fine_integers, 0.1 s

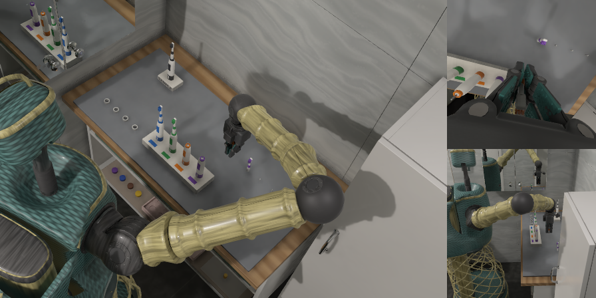R 602 -286 183, 1 -1 -100, -30 -95 0, 4. Base. Camera -406 -568 1688, 54 17 -82, 47 -88 13
60174,-28637,18303,31005,-4703,213,445,0,0,0

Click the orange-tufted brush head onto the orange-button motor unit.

58346,-23400,20374,31065,-4703,122,0,5,2,3
